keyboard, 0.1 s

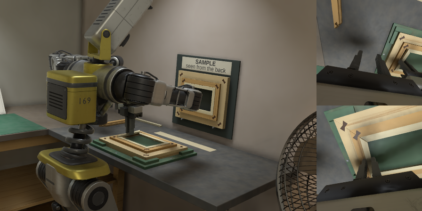R -97 415 1547, 4 100 4, 70 0 -71, 14. L -190 337 1698, 0 100 0, 70 0 -71, 40. Base. Camera 1339, 1 19 98, 100 -7 0

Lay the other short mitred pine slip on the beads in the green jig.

R> f2 k1 j1 x14
